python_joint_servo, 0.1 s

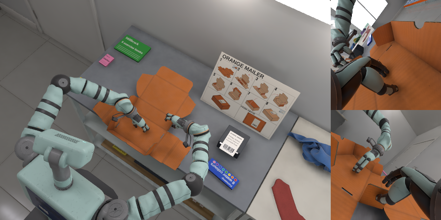R joints 94 57 -94 67 -17 62 64, 619 -119 897, 5 52 -85, 8 85 52, 31, tips 12 17 104, 18 61 105, 3 60 105. L joints 112 44 -110 92 -56 30 128, 530 2 835, 5 0 -100, -7 100 0, 36, tips 15 -13 105, 17 -62 105, 3 -60 105. Torso joints 164. Base. Camera 16 -489 2300, 40 27 -87, 57 -82 1
right.servo_j([1.633, 0.996, -1.635, 1.170, -0.299, 1.081, 1.122])
right.gripper.move(0.031)
right.move_thumb(0.012, 0.017, 0.104)
right.move_index(0.018, 0.061, 0.105)
right.move_middle(0.003, 0.060, 0.105)
left.servo_j([1.957, 0.769, -1.915, 1.605, -0.970, 0.525, 2.241])
left.gripper.move(0.036)
left.move_thumb(0.015, -0.013, 0.105)
left.move_index(0.017, -0.062, 0.105)
left.move_middle(0.003, -0.060, 0.105)
torso.move(0.164)
base.move(0.000, 0.000, 0.000)

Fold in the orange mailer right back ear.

right.servo_j([1.658, 0.977, -1.642, 1.228, -0.294, 0.998, 1.181])
right.gripper.move(0.029)
right.move_thumb(0.014, 0.019, 0.104)
left.servo_j([1.935, 0.762, -1.918, 1.598, -0.972, 0.512, 2.233])
left.gripper.move(0.040)
left.move_thumb(0.014, -0.011, 0.106)
left.move_index(0.019, -0.068, 0.107)
torso.move(0.163)
